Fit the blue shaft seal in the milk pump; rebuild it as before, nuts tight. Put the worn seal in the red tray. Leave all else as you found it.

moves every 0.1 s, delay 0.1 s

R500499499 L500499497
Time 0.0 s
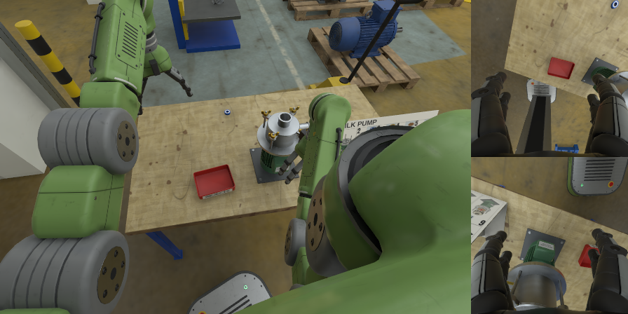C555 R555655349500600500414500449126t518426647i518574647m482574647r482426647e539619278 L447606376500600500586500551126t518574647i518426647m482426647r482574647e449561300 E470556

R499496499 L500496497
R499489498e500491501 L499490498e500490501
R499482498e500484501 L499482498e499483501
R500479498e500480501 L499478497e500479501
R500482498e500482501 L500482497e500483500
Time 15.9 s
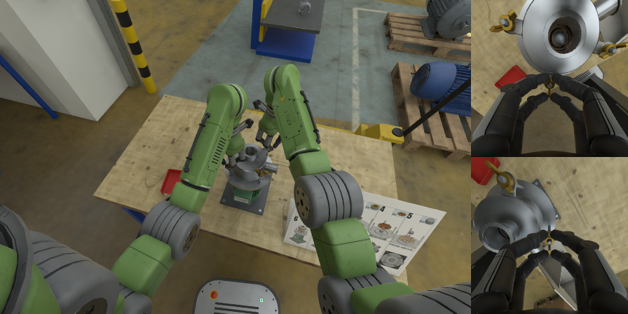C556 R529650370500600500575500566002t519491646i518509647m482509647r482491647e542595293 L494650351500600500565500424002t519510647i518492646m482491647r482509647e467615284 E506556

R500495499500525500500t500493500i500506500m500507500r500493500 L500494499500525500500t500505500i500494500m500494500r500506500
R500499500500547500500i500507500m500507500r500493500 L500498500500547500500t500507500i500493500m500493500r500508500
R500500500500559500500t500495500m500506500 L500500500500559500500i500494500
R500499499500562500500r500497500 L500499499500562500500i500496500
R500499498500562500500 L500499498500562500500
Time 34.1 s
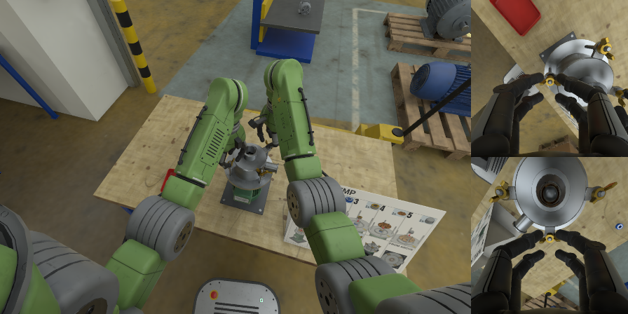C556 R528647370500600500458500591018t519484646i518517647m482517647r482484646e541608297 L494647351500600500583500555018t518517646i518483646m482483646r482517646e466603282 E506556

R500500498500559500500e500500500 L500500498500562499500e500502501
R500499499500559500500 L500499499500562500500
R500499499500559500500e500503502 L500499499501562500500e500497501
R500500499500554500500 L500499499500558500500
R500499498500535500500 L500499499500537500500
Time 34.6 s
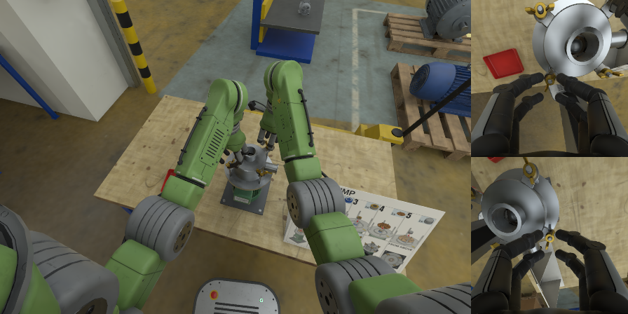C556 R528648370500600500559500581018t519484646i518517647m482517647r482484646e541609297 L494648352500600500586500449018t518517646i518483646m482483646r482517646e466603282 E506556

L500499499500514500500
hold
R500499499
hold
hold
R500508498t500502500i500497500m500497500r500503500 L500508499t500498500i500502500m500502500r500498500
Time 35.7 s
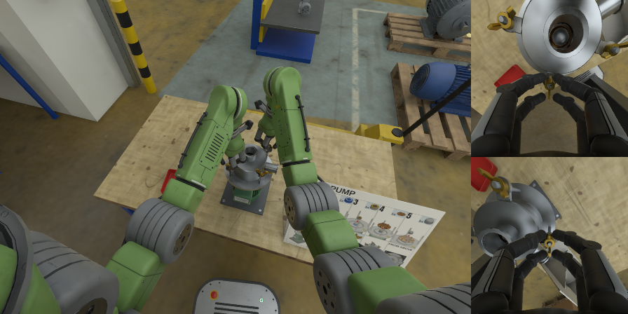C556 R528652370500600500580501560008t519488646i518512647m482511647r482488647e541616298 L494653351500600500565500424009t518512646i518487646m482487646r482514646e465604281 E506556

R500499498501477500500t500504500i500495500m500495499r500505500 L499499499500476500500t500495500i500504500m500504500r500496500
R500500498500456500500t500504500i500499500m500499499r500501500 L499499499500454500500t500500499i500504500m500504500r500496500
R500500499500445500500i500497499m500497499r500502499 L500500499500441500500t500500499i500504500m500505500r500496500
R500500499500442500500t500503498i500491496m500491496r500508496 L500500499500438500500i500504500m500502500r500496500
R500500499500441500500t500506497i500485493m500486494r500515494 L500499499500438500500t500498499i500501499m500502499r500499499
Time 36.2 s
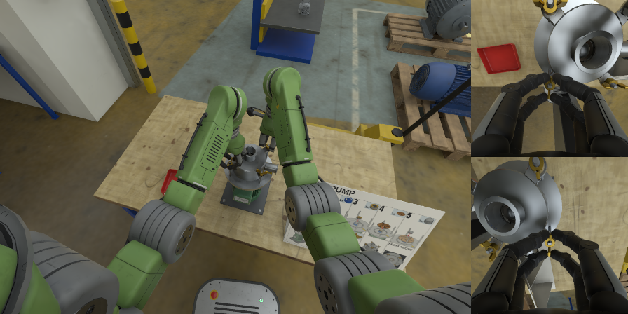C556 R528652370500600501530500596001t519493647i518510648m482508647r482490647e541614298 L494652352500600500598500481002t518511647i518493647m482491647r482508647e465607282 E506556

R500500499500441500500t500508496i500481491m500483492r500518492 L500500499500438500500t500494498i500505497m500508496r500495497
R500499498500441500500i500483492 L500500499500438500500t500489496i500510495m500514494r500489495
R500499498500442500500e500496500 L499499499500438501500t500488495i500513494m500516493r500487494e501504503
R499499498500442500500r500516492e500499502 L499499499500438501500m500515493r500487494e501499502
R499499498500441500500e499500502 L499499499500438500500e501498502
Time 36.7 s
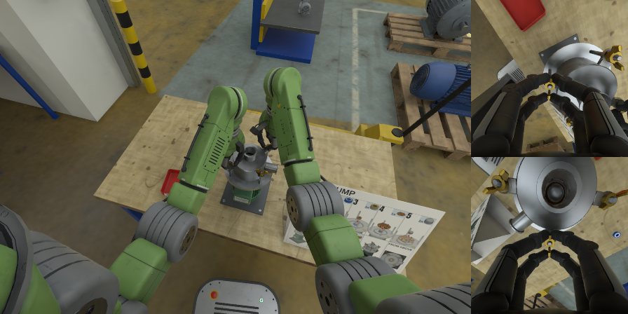C556 R528652370499600500431499572000t519494646i518509647m482507647r482492647e541611296 L494653351500600500560500580000t518509646i518494646m482492646r482507646e466612283 E506556

R500499498500441500500e501500502 L499499499500438500500e500499502
R500499498500441500500e500500501 L499499499500438500500e501499502
R500499498500442499500e500500501 L499499499500438501500e501499502
R500499497500442499500e498500502 L498499499500438501500e501498502
R500499497500441500500e499500501 L498499499500439500500e500499502
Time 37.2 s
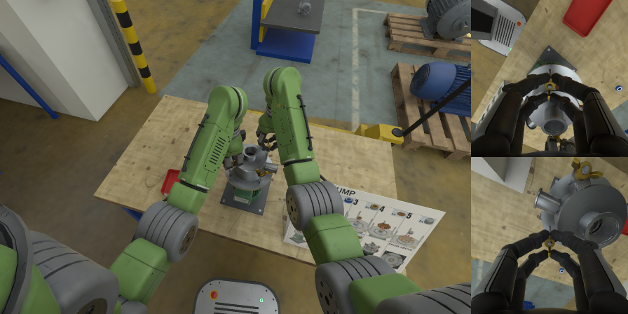C556 R528652370500600500403500475000t519494646i518509647m482506647r482492647e541611297 L495652351500600500453500588000t518509646i518494646m482492646r482507646e466612283 E506556

R500499498500441500500e500499501 L498499499500439500500e500500502
R500499498500442500500e500499501 L498499499500438500500e501500503
R501499498500441500500e500500502 L498499499500437501500e501499502
R501499498500441500500e500500502 L499499498500438500500e500499502
R501499498500442500500e500500501 L499499498500438500500e500499502
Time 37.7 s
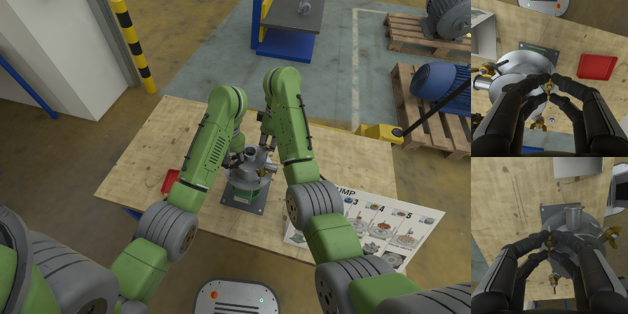C556 R528652370500600499476499403000t519494646i518509647m482506647r482491647e541611297 L495652351500600500400500497000t518509646i518494646m482491646r482506646e466612283 E506556

R501499498501442500500e500500503 L499499498500438500500e500499502
R501499498501441500500 L499499498500438500500e500500502
R501499498501441500500e500497499 L499499498500438500500e500501502
R501499498500441500500e500500501 L499499498500438500500e500501502
R501499498500441500500 L499499498500438500500
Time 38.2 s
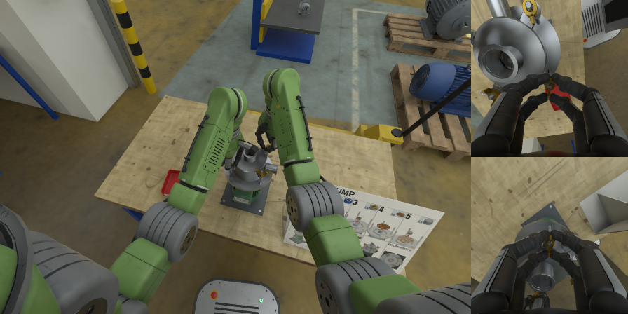C556 R528653370500600500573500431000t519493646i518508647m482506647r482491647e541611296 L494653351500600500460500409000t518509646i518494646m482491646r482506646e466613283 E506556

R500499499500441500500t499509495i500485493m500485493 L500499498500438500500
R500499499500442500500 L500499499500438500500
R500499499500442500500 L500499499500442500500
R500499499500441500500 L500499499500463500500
R500499498500445501500
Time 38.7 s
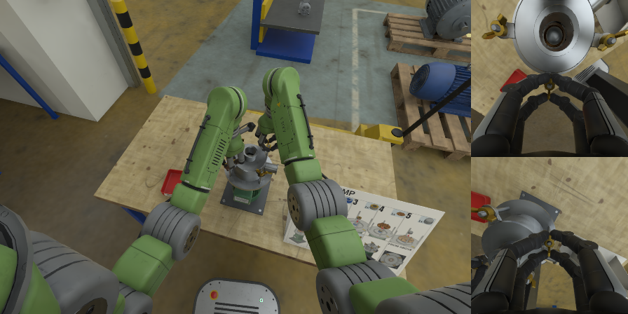C556 R529653370501600500595500530000t518493646i518508647m482506647r482491647e541608296 L494653352500600500561500421000t518509646i518494646m482492646r482506646e467617285 E506556

R500499498500465501500
R500499498500486500500 L500499499500500500500
hold
hold
R500498498t500506497i500488495m500488495r500513495e500497501 L499498499t500493497i500510495m500512495r500491496
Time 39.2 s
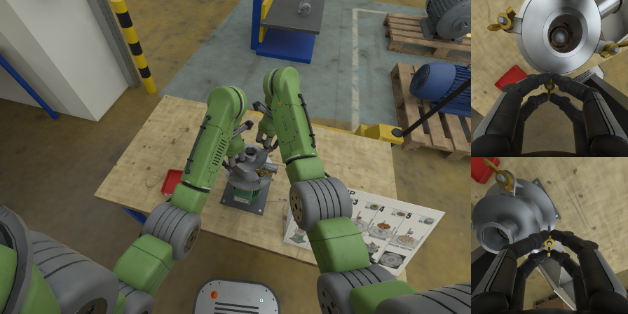C556 R529653370500600500574500567000t518494646i518508647m482506647r482491647e541604295 L495653351500600500565500424000t518509646i518494646m482492646r482507646e467617285 E506556

R500497498t500502499i500496498m500496498r500504498e500494501 L499496499t500498499i500503499m500504499r500497499e500500502
R500493498t500499500i500501500m500501500r500499500 L500493499t500501500i500499500m500499500r500501500
R500490498t500499500i500501500m500501500r500499500 L500490498t500501500
R500487498t500498500i500501500m500501500r500498500 L500488498t500501499i500498499m500498499r500501499
R500489498500505500500t500498500i500502500m500502500 L500490498500504500500t500502500i500497500m500497500r500502500
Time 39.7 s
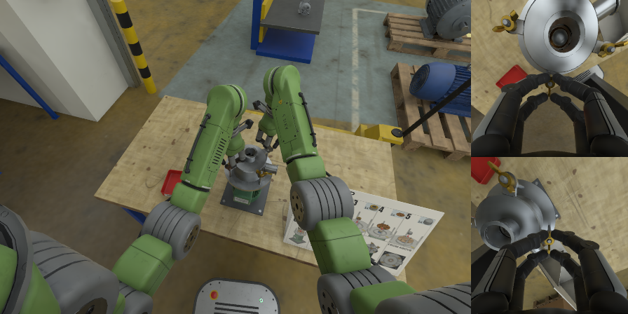C556 R529651370500600500574500567003t518492646i518510647m482508647r482489647e541602294 L494651351500600500565500424002t518511647i518493646m482490647r482509646e467617284 E506556

R500494499500525500500t500494500i500505499m500508499r500495499 L500494499500522500500t500506500i500491500m500493500r500508500
R500498500500548500500t500493500i500507499m500509499r500494499 L500498499500543500500t500505500
R500499500500559500500i500505500 L499500500500553500500i500493501m500495500
R500499499500562500500r500497500 L499500499500555500500r500503501
R500499498500562500500 L500499498500555500500
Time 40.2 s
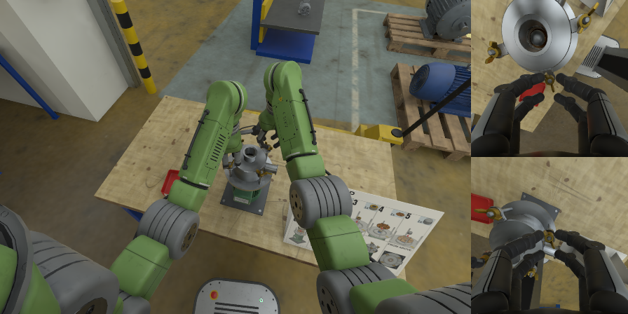C556 R529649370500600500600500505016t518484646i518516646m482516646r482484646e541603295 L494649352500600500509500400016t518517646i518484646m482484646r482516646e466612284 E506556

R500499498500562500500 L500499498500555500500
R499499499500562499500t500499501 L500499499500555500500
R500500499500562499500 L500499499500555500500
R500500499500562500500 L500499499500556500500
R500499499500562500500 L500499499500556500500
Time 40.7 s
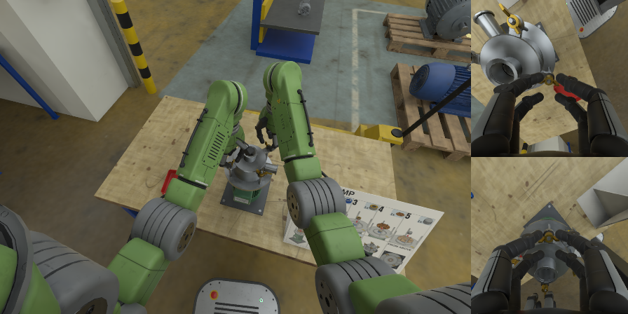C556 R529649370500600500547500412018t518483647i518517647m482517646r482483646e541608297 L494649352500600500421500439017t518517646i518483647m482483647r482517647e466608283 E506556

R500499499500561500500 L500499499500555500500
R500499498500561500500 L500499498500555500500e500495500
R500499498500561500500 L500499498500555500500
R500499499500558499500e500504504 L500500499500555500500e500501502
R500498499500537500500 L500499500500555500500
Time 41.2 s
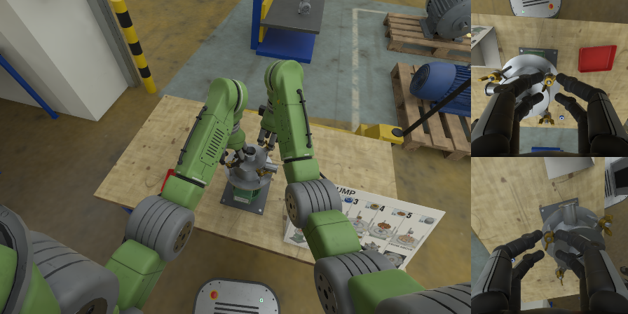C556 R528647370500600500442500419018t518483647i518517647m482517646r482483646e541612298 L494647351500600500406500534017t518517646i518483647m482483647r482517647e466602282 E506556

R500500498500514500500e501499501 L500500499500551500500e500502502
L500498499500533500500
L500499498500513500500
hold
hold
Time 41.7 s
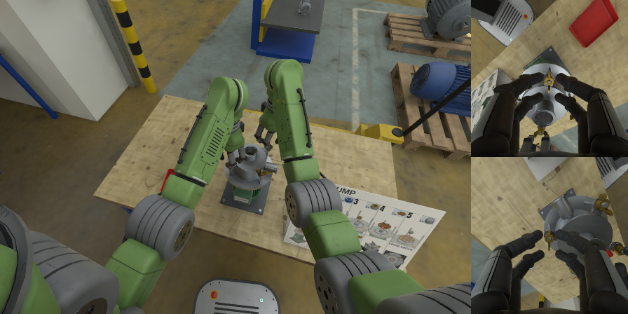C556 R529647370500600500425500434018t518483647i518517647m482517646r482483646e541611298 L494647351500600499442500581017t518517646i518483647m482483647r482517647e466602282 E506556

R500508499500499500500t500504500i500497500m500498500r500502500 L500509499501499500500t500498500i500503500m500503500r500497500
R500516499t500506500i500495500m500496500r500504500 L500516499501498500500t500496500i500505500m500505500r500494500
R500513499500499500500t500506500i500494500m500496500r500504500e500504499 L499513499t500496500i500505500e500509500
Rt500506500i500494500m500496500r500504500 Lt500496500i500506500m500505500r500494500
R500499498t500506500i500494500m500496500r500504500 Lt500496500i500506500m500505500r500494500
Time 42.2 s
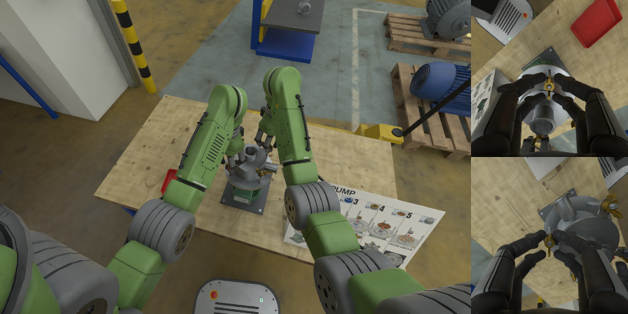C556 R529652370500600500426500433007t518489647i518512647m482514646r482487646e541615298 L494652352500600500440500580009t518513646i518488647m482487647r482512647e465606281 E506556

R500499497500497500500t500506499i500494499m500496500r500504500 L500500498500497500500t500496500i500506500m500505500r500494500
R500498498500480500500i500500499m500495500r500505500 L500499498500479500500t500496501i500501500m500505500r500494500
R500499499500462500500t500501499m500495500r500500499 L500499499500459500500t500496500i500500499m500500499r500499499
R500499499500452500500m500495500r500500499 L500499499500448500500t500498499i500505498m500506498r500495498
R500499499500449500500t500502499i500496498m500499499r500504498 L500500499500445500500t500494497i500512496m500512495r500490495
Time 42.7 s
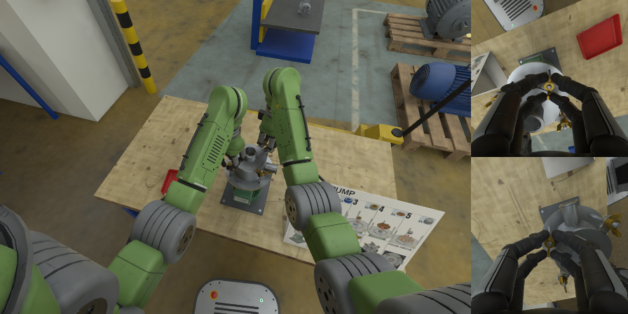C556 R529653370500600500455500411003t518493647i518512647m482507647r482488647e541613297 L494653352500600500414500551002t518509647i518491647m482489647r482507647e466608282 E506556

R500499498500448500500t500506498i500489497m500494497r500511497 L500500499500445500500t500491495i500517493m500518492r500485493
R500499498500452500500t500509496i500484494m500490494r500516494 L500499499500445500500t500490495
R500499499500470500500t500511495i500484493m500487493r500516493 L499499500500445500500i500514493r500486493
R500499499500488500500r500514494 L499499500500445500500
L499499499500445500500
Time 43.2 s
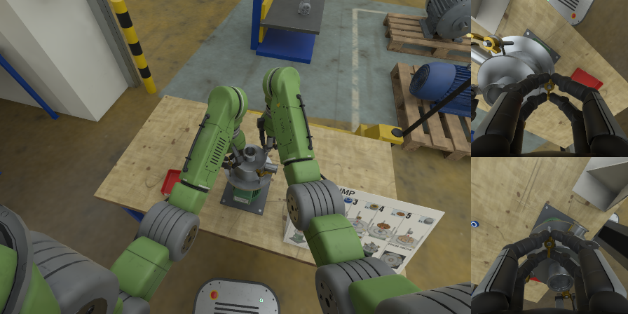C556 R529652370500600500526499404000t518494646i518509647m482506645r482491646e541610297 L494653351500600499410500455000t518509646i518494647m482491647r482506647e466614284 E506556

L499499499500445500500
L499499500500445500500
L498499499500445500500
L498499499500445500500
L498499499500448500500
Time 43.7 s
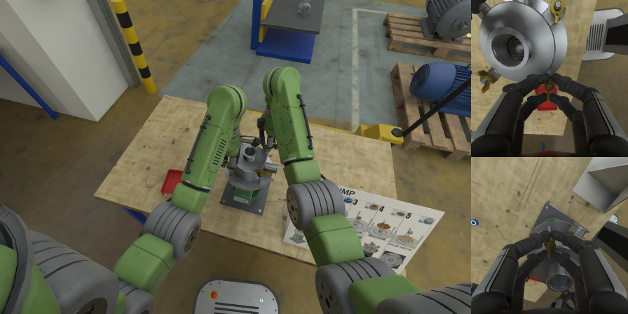C556 R528652370500600500527500404000t518494646i518509647m482506645r482491646e541610296 L494653351500600500489500401000t518509646i518494646m482491647r482506647e467618285 E506556

R499499498 L499499499500467501500
hold
L499499498500498500500
hold
hold
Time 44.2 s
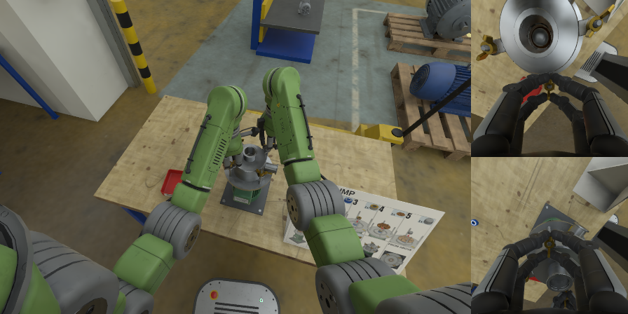C556 R528652370500600500527500404000t518494646i518509647m482506645r482491646e541610296 L494652351500600499529499404000t518509646i518494646m482491647r482506647e467617285 E506556

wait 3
R499499498
hold
hold
R499498498t500509496i500487494m500491496r500512495 L499498499t500491495i500511495m500514493r500488494
R499495498t500508496i500488495m500492497r500510496 L499496499t500492496i500509496m500513494r500489495
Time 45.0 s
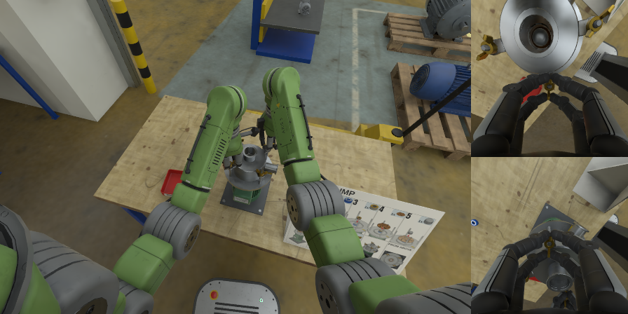C556 R528652370500600500527500404000t519494646i518509647m482506645r482491646e541610296 L494652351500600499529499404000t518509646i518494646m482491647r482506647e466617285 E506556

R499493498i500489495m500493497 L499493498m500512495r500490496
R499492498t500507497i500490496m500493497r500509497 L499493498t500493497i500508496m500511495r500490496
R499494498r500508497 L499494498i500508497r500491496
Ri500491496 Lt500494497m500510495
Rm500493497 Li500507497m500510496
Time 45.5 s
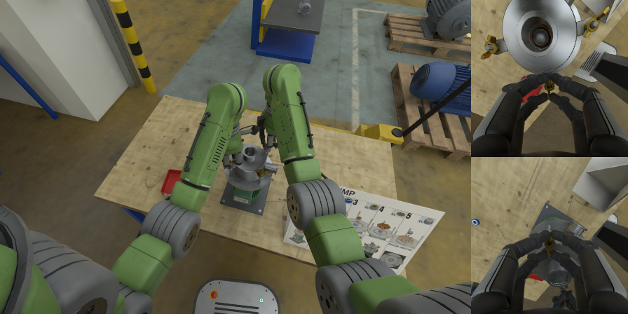C556 R528650370500600500527500404000t519494646i518509647m482506646r482490647e541608296 L494650351500600499528499404000t518509646i518493646m482491647r482507647e466615285 E506556

Rr500508497
Lr500492497
hold
hold
hold
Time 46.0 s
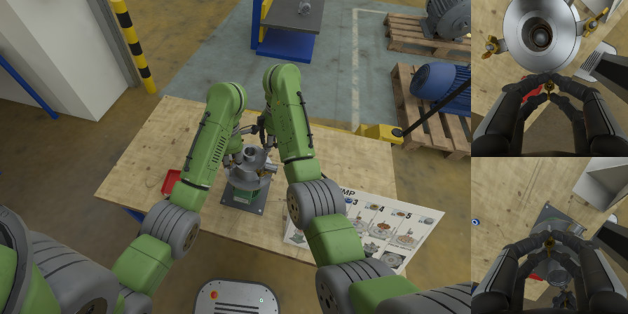C556 R528650370500600500527500404000t519494646i518510647m482506646r482490647e541608296 L494650351500600499528499404000t519509646i518493647m482491647r482507647e466615285 E506556

L498499498
hold
hold
L497487500501508500500
L495476501501517500500
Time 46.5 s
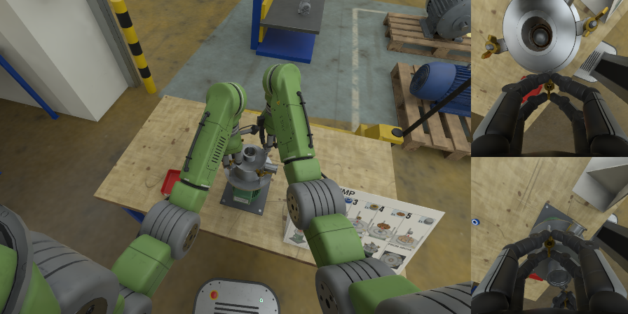C556 R528650370500600500527500404000t519494646i518510647m482506646r482490647e541608296 L494650351500600499528499404000t519509646i518493647m482491647r482507647e466615284 E506556

Rt500506497m500494497r500507497 L493477502500529500500r500491496
R499496498 L492488504500538500500
R499483497500502500500 L491495505500542500500
R497469493500507500500 L491498506500542501500
R491467481500518500500 L491500505500542501500
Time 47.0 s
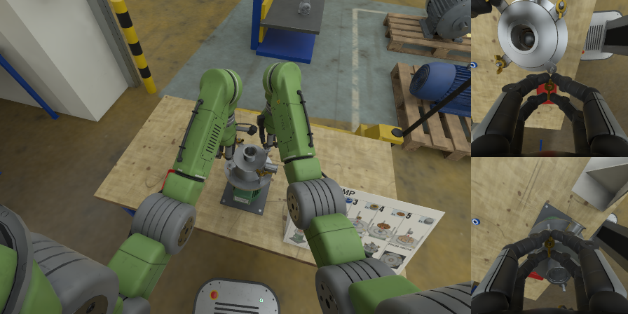C556 R528647370500600500526500403000t519494646i518510647m482507646r482491646e541607297 L491642353501600500475500403000t519509646i518493647m482491647r482507647e465606285 E506556

R485475469500530500500 L491501505500543500500
R481486462500538500500 L491501504500543500500
R480495459499541500500 L491501504501543500500
R479502458499542500500 L491503505501543500500
R479506458498543500500 L491504506500542500500
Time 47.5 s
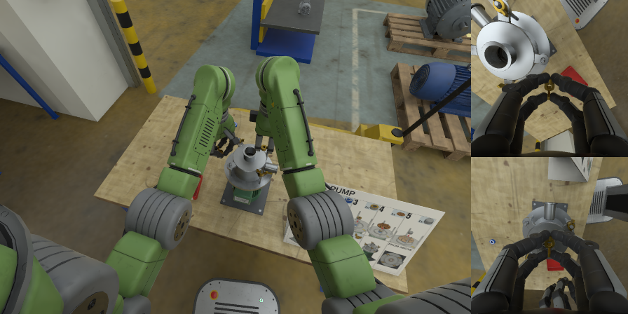C556 R521637355500600501474501404000t519494646i518510647m482507646r482491646e539603285 L486643357500600500414499449000t519509646i518493647m482491647r482507647e464602286 E506556

R480511458498543500500 L492506506500542500500
R480517459499543500500 L492508506500543500500
R480527459499543500500 L491510505501543500500
R480537459499541500500e503527470 L491512505501543500500
R483549464499535500500 L491517505500543500500
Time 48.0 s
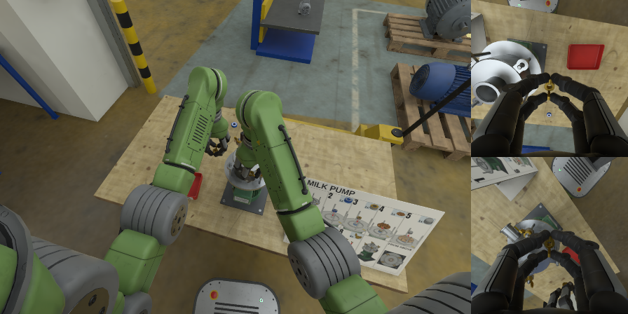C556 R510644334500600501414500449000t519494646i518510647m482507646r482491646e539610268 L482647361500600500403500524000t519509646i518493647m482491647r482507647e462600288 E506556

R487557472499527500500e506532476 L491521505500543500500
R491563481499520501500 L491528506501543500500m501510495r501491496
R494566488500513501500 L492537505501542500500m501510495r501491496
R496567491500509501500 L492550505501538500500i501506498
R497567492500507501500 L493561504500533500500
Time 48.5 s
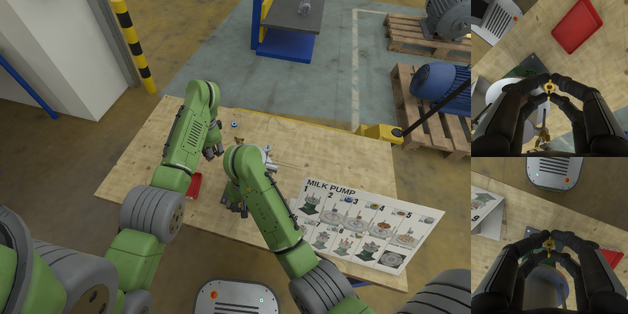C555 R504673322500600500400500492000t519494646i518510647m482507646r482491646e542627257 L477660364500600500448500585000t519509646i518493647m482491647r482507647e461603289 E506556

R498566494501505501500 L495566502500526500500
R499563496501504501500 L496567501501520500500
R500555497 L497567501502516499500
R500545498e501505499 L497564501502513499500e501518510
R500534498501500500500e499503502 L498556500502509500500e500507506
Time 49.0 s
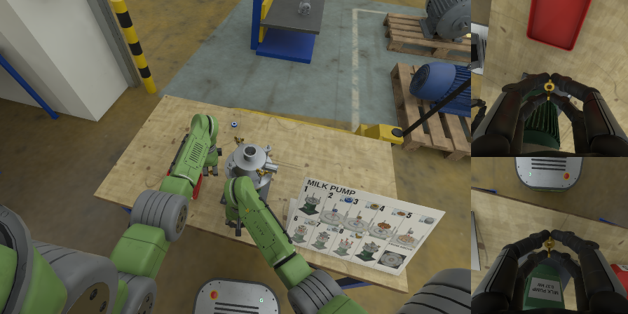C556 R503707319500600499400500502000t519494646i518510647m482507646r482491646e543637254 L474694366500600499491501600000t519509646i518493647m482491647r482506647e460614292 E506556

R501526499 L499546499502505500500
R501518499 L500535499501503500500
R501513499501500501500 L500525500
R501507499 L500518499
L500513498i501507497m501510496r501492496
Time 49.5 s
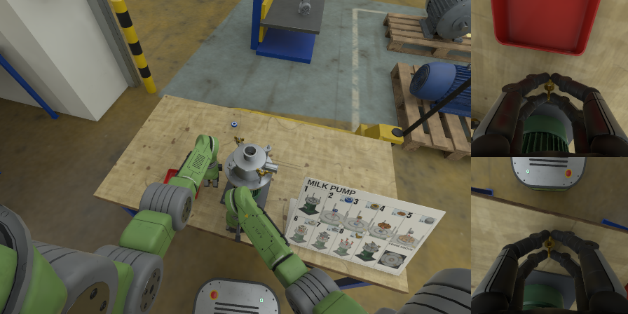C556 R503720318500600500400500502000t519494646i518510647m482507646r482491646e543639255 L474717366500600499502501600000t519509646i518493647m482491647r482506647e461618299 E506556

L500507499
hold
L500499499
hold
hold
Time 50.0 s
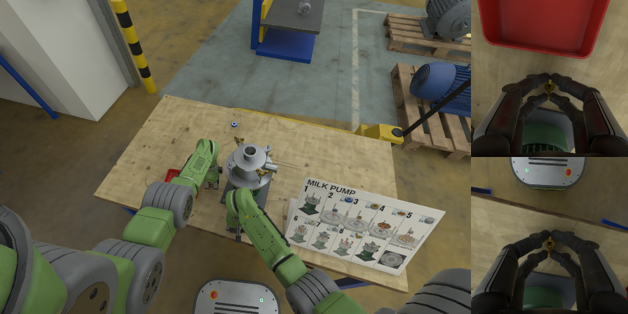C556 R503720318500600500400500502000t519494646i518510647m482507646r482491646e543639255 L474721366500600500502500600000t519509646i518493647m482491647r482507647e462619300 E506556

hold
R500500500 L501499499
R501500501 L501499500
hold
hold
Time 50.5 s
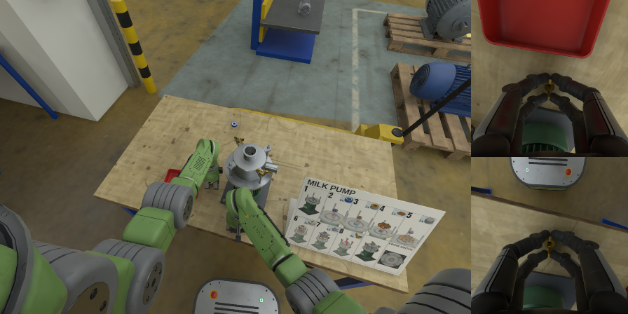C556 R503721319500600500400500502000t519494646i518510647m482507646r482491646e543639255 L474721366500600500502500600000t519509646i518493647m482491647r482507647e462619300 E506556

hold
Rt500503499i500495498m500497499r500503499e500499501 Lt500497499i501503499m501505498r501496499e500504499
Rt500501500i500499500m500499500r500501500 L500500499500499500500t500501500i500501500m500501500r500499500
Rt500499500i500501500m500501500r500499500 Li500499500m500499500r500501500
Rt500498500i500502500m500502500r500498500 L500500498500501500500t500502500i500498500m500498500r500502500
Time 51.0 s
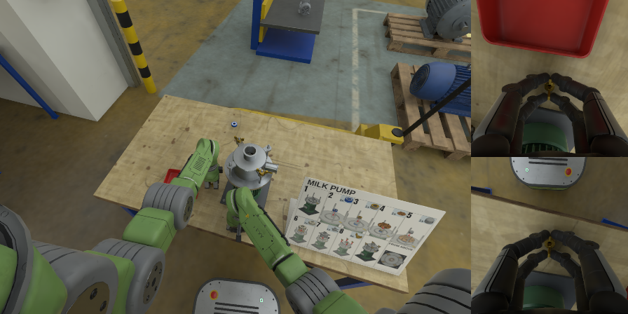C556 R503720319500600500400500502000t519494647i518510647m482507646r482490647e542638255 L474721366500600500501500600001t519509646i518493647m482491647r482507647e462620300 E506556

R500500499t500498500i500502500m500502500r500498500 Lt500502500i500497500m500498500r500502500
R500497499t500497500i500503500m500503500r500497500 L500497499t500503500i500497500m500497500r500503500
R500483499t500492500i500506500m500507500r500493500 L500483499t500506500i500492500m500494500r500508500e498502491
R500466499t500492500i500505500r500495500e501496499 L501467499t500504501e497501486
R500450500500502500500m500506501 L502452500
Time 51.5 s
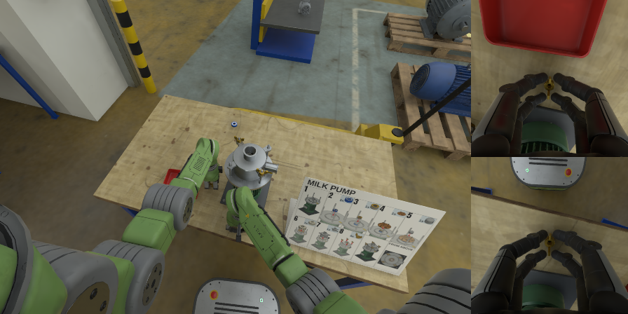C556 R503718319500600500400500502009t519489647i518514647m482511646r482486647e543638254 L474719366500600500502500600009t519514646i518488647m482487647r482511647e461621298 E506556

R501441500500504500500 L503443500500501500500t500501500
R503436502500507499500 L504436501
R504434504499510499500m500501500 L505435501499501500500
R505433508499515500500 L505434502499501500500
R507433510499519500500 L505434502
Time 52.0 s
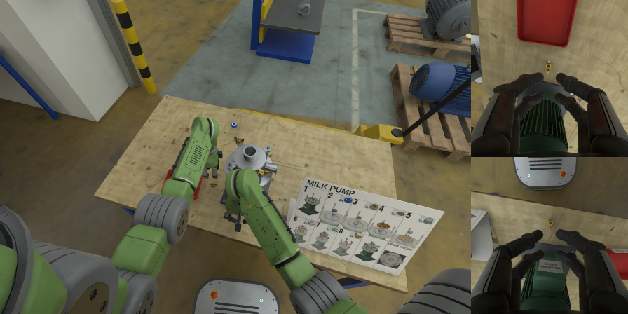C555 R504689320499600501401499511019t519483647i518517647m482517647r482483647e544634254 L475690367500600501503499600018t519517646i518483647m482483647r482517647e460616292 E506556

R509434512499525499500e495487511 L507434502499502501500e503469506
R510436514499531499500 L510435503499503501500
R511441517499537499500 L516437505499505500500
R514449519499540499500 L524441508499506500500
R515460518499542500500 L535452513499509500500
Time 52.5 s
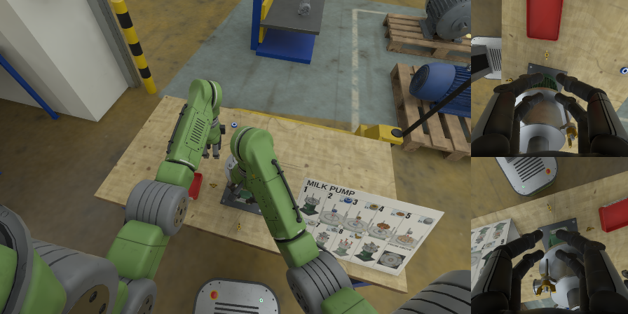C556 R509656327499600501418499557019t519483647i518517647m482517647r482483647e541622262 L480657369500600501508499600018t519517646i518483647m482483647r482517647e462602293 E506556

R515470519500542500500 L542465516499511500500
R516480519500542500500 L542478515499511500500e523483525
R516487519500541500500 L535488513500509500500
R514491518500541500500 L524501508501506500500
R513494517501540499500 L512510504501504499500
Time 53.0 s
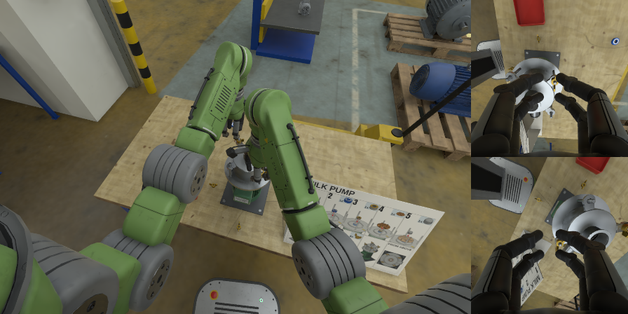C556 R516641337499600500479500598019t519483647i518517647m482517647r482483647e540607269 L499641376500600499524501597018t519517646i518483647m482483647r482517647e472590305 E506556

R510504513501531499500 L504510500
R506512508501521500500e501509508
R502510503500510500500e501506503
R501504500501503500500e500502501
hold
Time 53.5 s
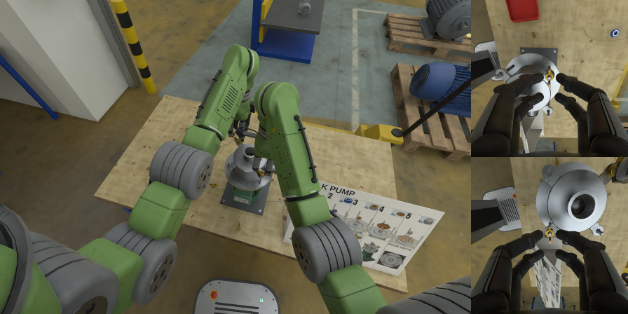C556 R521644344500600499528501596019t519483647i518517647m482517647r482483647e541608274 L502644378500600500528500596018t519517646i518483647m482483647r482517647e474591306 E506556

hold
R499506498500500500500 L500507498
R499514499 L499514498
R499518499e500511500 L499518499500499501500
R500517499e501509499 L499517500
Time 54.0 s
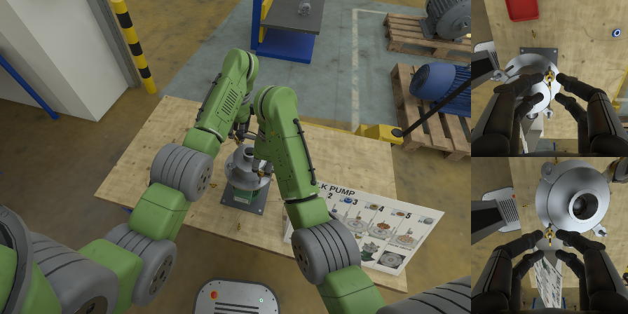C556 R521646344500600500528500596019t519483647i518517647m482517647r482483647e541610274 L502646378500600500528500596018t519517646i518483647m482483647r482517647e474593306 E506556

R500515499 L500515498
R500511499 L500511498
R500505499
R500502498 L500502498
hold
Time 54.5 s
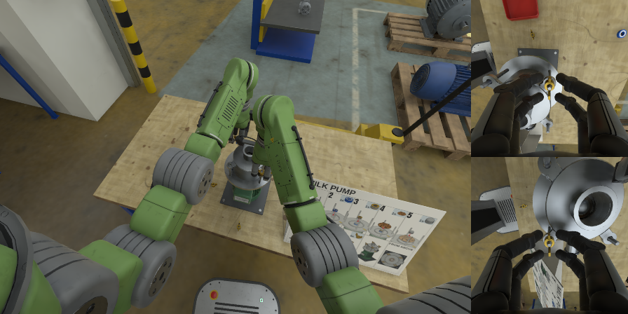C556 R521653344500600500528500596019t519483647i518517647m482517647r482483647e541613273 L502653378499600500527500596018t519517646i518483647m482483647r482517647e474596306 E506556

hold
R500499499500499500500t500503500i500496500m500497500r500503500 L499499499t500498501i500504500m500503500r500496500
Rt500506500i500493500m500494500r500506500 L499499499500499499500t500495501i500506500m500506500r500494500
R499499499500499500500 L499499499t500495500r500494500
Rt500506500i500493500m500494500r500506500 Lt500493499i500506499m500506499r500494499
